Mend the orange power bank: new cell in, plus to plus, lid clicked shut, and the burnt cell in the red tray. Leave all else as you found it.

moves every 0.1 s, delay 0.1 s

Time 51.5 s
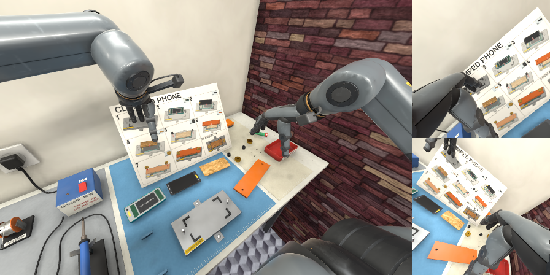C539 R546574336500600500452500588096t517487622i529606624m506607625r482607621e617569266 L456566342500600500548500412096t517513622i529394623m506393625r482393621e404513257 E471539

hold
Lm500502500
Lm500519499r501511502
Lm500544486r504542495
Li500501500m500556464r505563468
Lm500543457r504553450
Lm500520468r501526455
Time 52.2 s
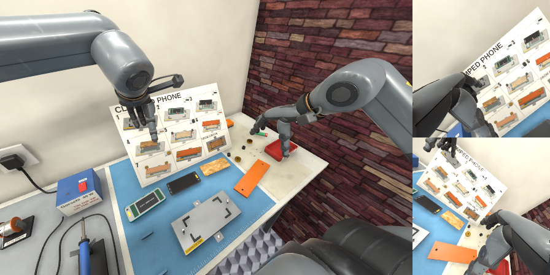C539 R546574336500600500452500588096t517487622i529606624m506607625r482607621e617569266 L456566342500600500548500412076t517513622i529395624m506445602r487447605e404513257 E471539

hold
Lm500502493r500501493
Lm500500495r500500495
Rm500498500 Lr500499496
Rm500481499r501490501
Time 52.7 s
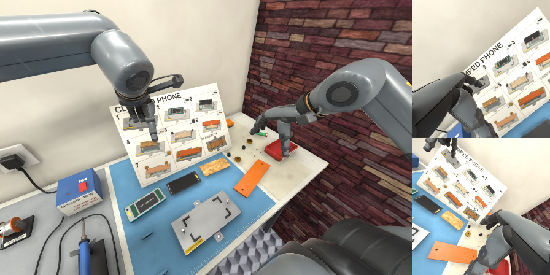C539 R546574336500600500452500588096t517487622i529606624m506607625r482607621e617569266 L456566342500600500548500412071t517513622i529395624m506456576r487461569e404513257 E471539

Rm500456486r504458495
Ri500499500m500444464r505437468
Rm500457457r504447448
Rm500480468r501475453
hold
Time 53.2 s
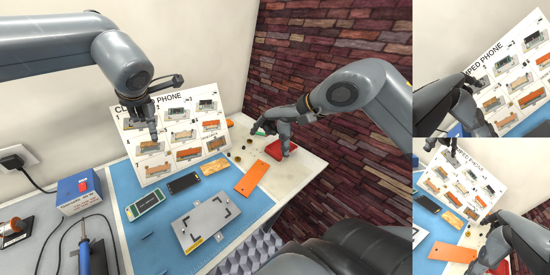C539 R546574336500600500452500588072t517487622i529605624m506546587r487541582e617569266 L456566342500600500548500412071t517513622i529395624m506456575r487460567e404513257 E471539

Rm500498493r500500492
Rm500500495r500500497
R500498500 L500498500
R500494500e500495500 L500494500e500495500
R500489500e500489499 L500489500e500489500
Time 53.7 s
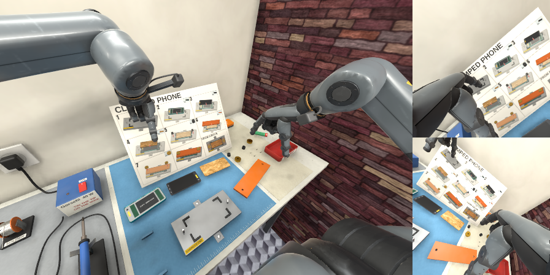C539 R546574336500600500452500588071t517487622i529605624m506544575r487540567e617569266 L456565342500600500548500412071t517513622i529395624m506456575r487460567e404513257 E471539

R500484499e500483499 L500484499e500483500
R500480499e500480500 L500480499e500480500
R500476500e500478502 L500475500e500478500
R500473500e500476503 L500473500e501477499
R500478500e500479501 L500478500e500479499
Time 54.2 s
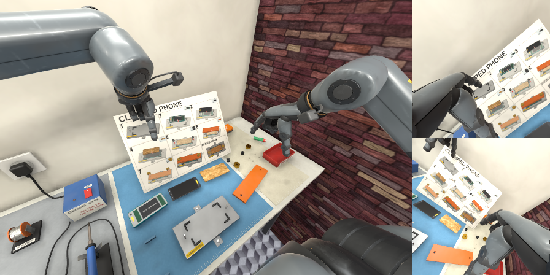C539 R546573336500600500452500588071t517487622i529605624m506544575r487540567e617569266 L456564342500600500548500412071t517513622i529395624m506456575r487460567e404514257 E471539

R500480500e500480500 L500480500e500480500
R500480500e500480500 L500480500e500480500
R500481500e500481500 L500481500e500481500
R500482500e500481500 L500482500e500481500
R500480500e500481500 L500481499e500481500
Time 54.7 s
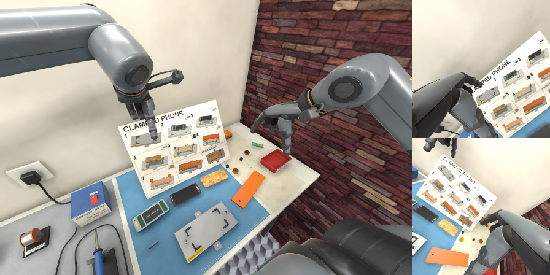C539 R546572336500600500452500588071t517487622i529605624m506544575r487540567e617569267 L456564342500600500548500412071t517513622i529395624m506456575r487460567e405513257 E471539

R500480499e500480500 L500480499e500480500
R499481499e500481499 L500481500e500481500
R499482500e500481499 L500482500e500481500
R500481500e500481500 L500481500e500481500
R500481500e500481500 L500481500e500481500
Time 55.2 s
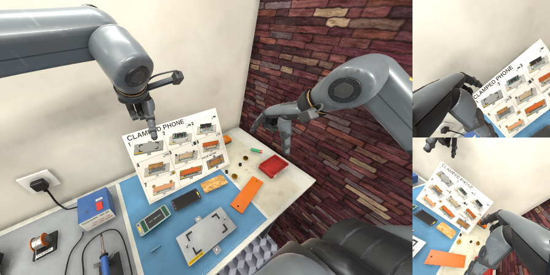C539 R546572336500600500452500588071t517487622i529605624m506544575r487540567e617569267 L456564342500600500548500412071t517513622i529395624m506456575r487460567e405514257 E471539

R500481500e500481500 L500480500e500481500
R500481500e500481500 L500481500e500481500
R500481500e500482499 L500482500e499481500
R500479500e500480500 L500479499e499479500
R500478500e500478500 L500478500e500478500
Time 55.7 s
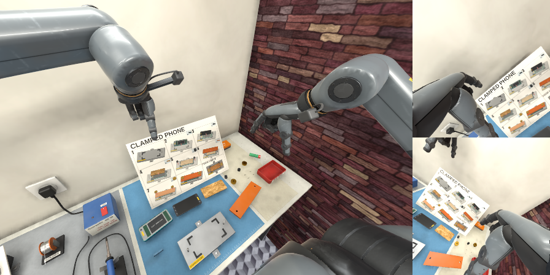C539 R546572336500600500452500588071t517487622i529605624m506544575r487540567e617569267 L456564342500600500548500412071t517513622i529395624m506456575r487460567e404514257 E471539

R500480499e500479499 L499479500e500479500
R500483499e500481497 L500483500e499480500
R500488500e500485497 L500488499e499484501
R500494500e500491498 L500494500e500491500
hold
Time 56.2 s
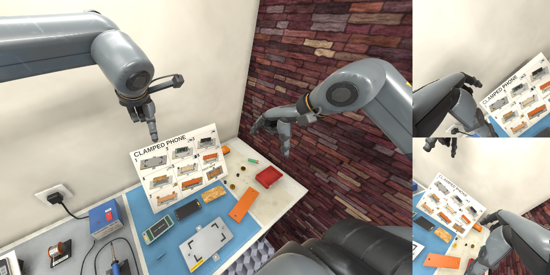C539 R546574336500600500452500588071t517487622i529605624m506544575r487540567e617569266 L457566342500600500548500412071t517513622i529395624m506456575r487460567e404514257 E471539

hold
hold
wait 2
R499499500
R496500500499501502500
R490502500498502507500
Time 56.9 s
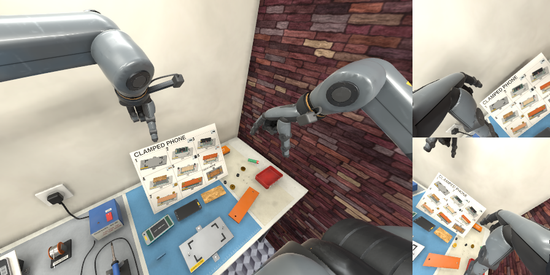C539 R546574336500600500452500588071t517487622i529605624m506544575r487540567e617568266 L456566342500600500548500412071t517513622i529395624m506456575r487460567e404513257 E471539

R484504499497503511500
R477505498495504516500e499505497
R471505498492505521500e499505497 L500500499
R466504497489507525500e498508499
R461501496486509530500e498510497
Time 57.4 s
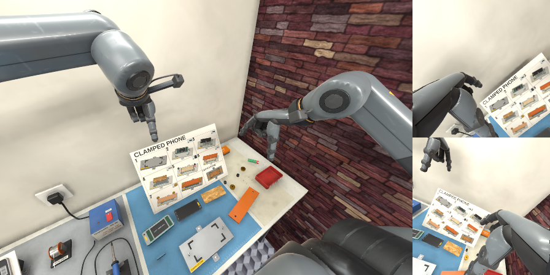C539 R535576335476597492458497591071t517487622i529605624m506544575r487540567e616571265 L457566342500600500548500412071t517513622i529395624m506456575r487460567e404513257 E471539

R458497495482511534500e497512497
R458493496477513538500e497514496
R460488498472515541500e496515496
R464483501466517544500e495516495
R471481506461518546500e495517494
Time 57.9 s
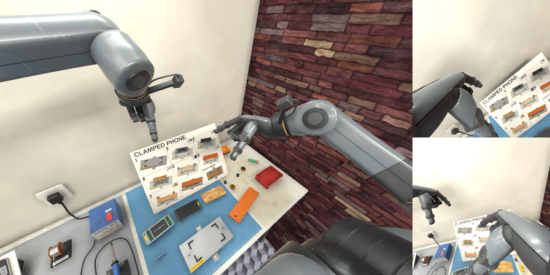C539 R511572333421555475478512597071t517487622i529605624m506544575r487540567e615576264 L456566342500600500548500412071t517513622i529395624m506456575r487460567e404513257 E471539

R479482512456519548500e494518493
R488486520451520549500e493519493
R497494527447520550500e493519493
R506508531444520550500
R512524532441520549500
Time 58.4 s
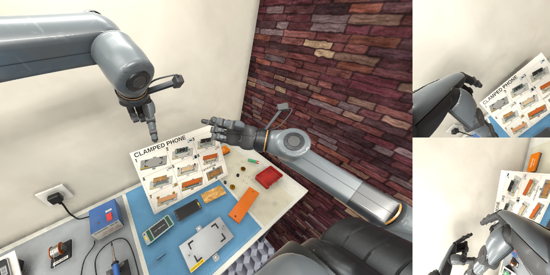C539 R501561342409458505472568568071t517487622i529605624m506544575r487540567e611586262 L456566342500600500548500412071t517513622i529395624m506456575r487460567e404513257 E471539

R515541529439521548500
R516558522439522546500e492514493
R515570511440523544500e492513492
R514575500443525541500e493511494
R512578488445526538500e494509495
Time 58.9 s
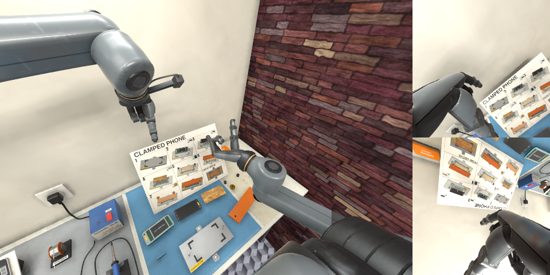C539 R511585358478459589421561508071t517487622i529605624m506544575r487540567e606595257 L456566342500600500548500412071t517513622i529395624m506456575r487460567e404513257 E471539

R508572481449527536500e492511498
R500556484453529536500e483521503
R488541486456528536500e474529508
R476533480458525534500e470530510
R468528473460521529500e470528511
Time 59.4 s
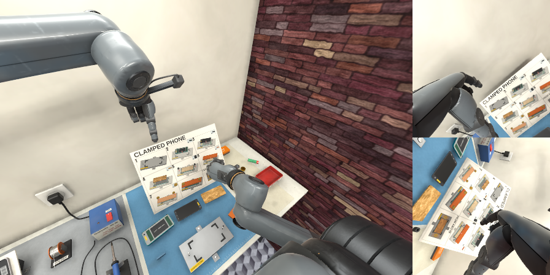C539 R514623350523551583403505525071t517487622i529605624m506544575r487540567e598606257 L456566342500600500548500412071t517513622i529395624m506456575r487460567e404513257 E471539

R464521468463516524500e470524511
R463514466466512519500e472519510
R466508466470509515500e474515510
R470504469475507511500e478513508
R475501473480504508500e482510507
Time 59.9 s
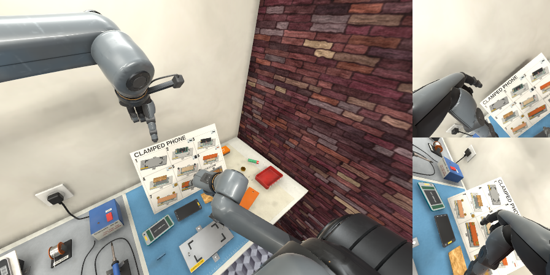C539 R495635331508596526416493554071t517487622i529605624m506544575r487540567e583617262 L456566342500600500548500412071t517513622i529395624m506456575r487460567e404513257 E471539

R482499479485502505500e486507505
R488499485489501503500e490505503
R494499492494501502500e494502502
R498499497
hold
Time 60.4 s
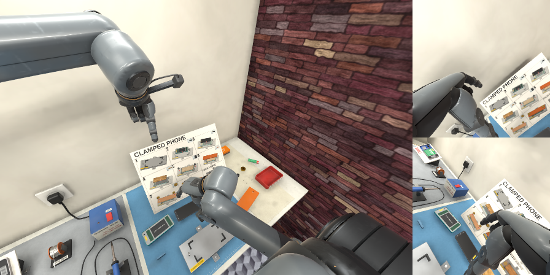C539 R485635320500600500420500559071t517487622i529605624m506544575r487540567e576621264 L456566342500600500548500412071t517513622i529395624m506456575r487460567e404513257 E471539

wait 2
L500500500
L503502501500500498500
L508506502501500495500
L513509503501500492500
L518513505502500489500
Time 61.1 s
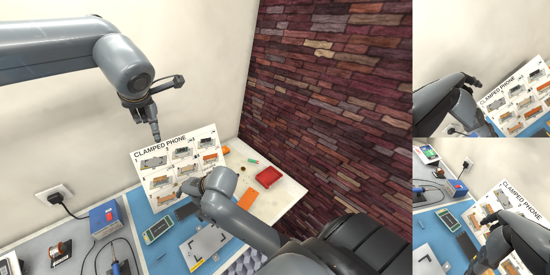C539 R485634320500600500420500559071t517487622i529605624m506544575r487540567e576621264 L459567343505600500548498412071t517513622i529395624m506456575r487460567e404514258 E471539

L523515506502500485500e495520508
L528517505502500482500e493525509
L532517505502499478500e493528509
L536516505502498475500e493531508
L540513504501497471500e494535508
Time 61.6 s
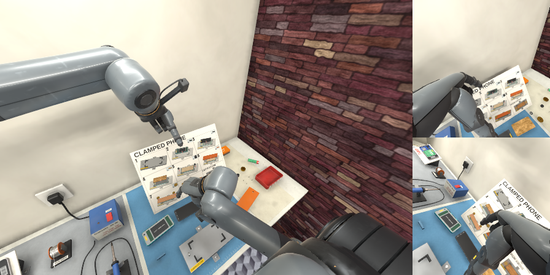C539 R485635320500600500420500559071t517487622i529605624m506544575r487540567e576621264 L475576345536593504547485413071t517513622i529395624m506456575r487460567e402525262 E471539

R500500500 L541509503500495467500e494539507
L541504503499493463500e494543505
L538498503498492461500e494548502
L534492503497491458500e495550499
L526487504495489456500e498554496
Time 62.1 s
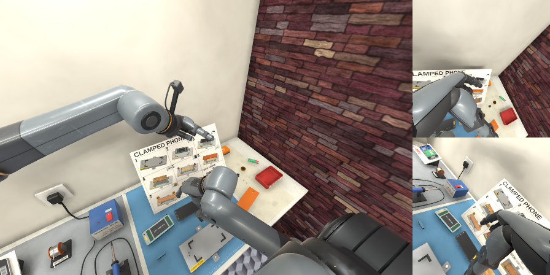C539 R485635320500600500420500559071t517487622i529605624m506544575r487540567e576621264 L498576347585552510537455419071t517513622i529395624m506456575r487460567e399546265 E471539

L517485506493488453500
L508482506492487450500
L499473501489487445500
L489453493485489434500
L473436486481492425500e506553475
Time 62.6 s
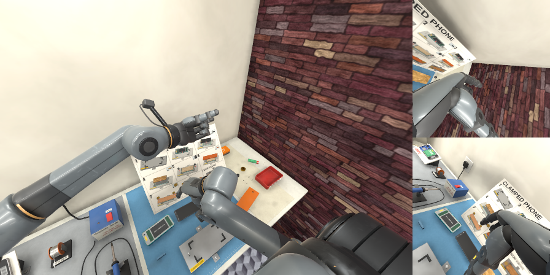C539 R485635320500600500420500559071t517487622i529605624m506544575r487540567e576621264 L504561350589466531494425435071t517513622i529395624m506456575r487460567e399575260 E471539

L452433484478495419500e506545473
L432443486477497417500e508541471
L415463489476498418500e512541469
L407487491477498419500e516542468
L405512493478497422500e517538468
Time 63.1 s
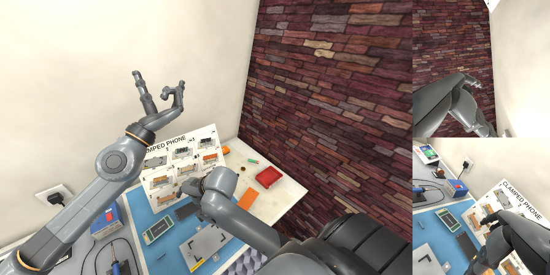C539 R485635320500600500420500559071t517487622i529605624m506544575r487540567e576621264 L466531345484426566412481457071t517513622i529395624m506456575r487460567e402598246 E471539

L410535494479494426500e518532469
L419555491479491430500e519528469
L431568487479489435500e519524471
L444577481479487440500e518521472
L456581475480485445500e518518473
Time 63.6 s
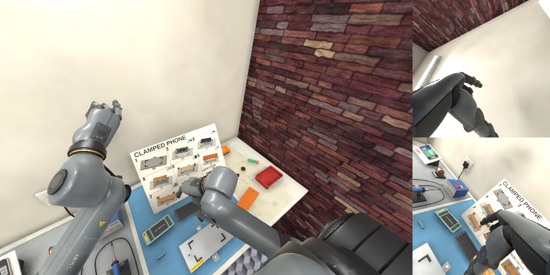C539 R485635320500600500420500559071t517487622i529605624m506544575r487540567e576621264 L420560340433522570453561436071t517513622i529395624m506456575r487460567e410614228 E471539

L466581469481482451500e519516473
L474577463481481456500e519514474
L481572459482480462500e519512475
L486564457483479467500e518510477
L491555457485479472500e517508479
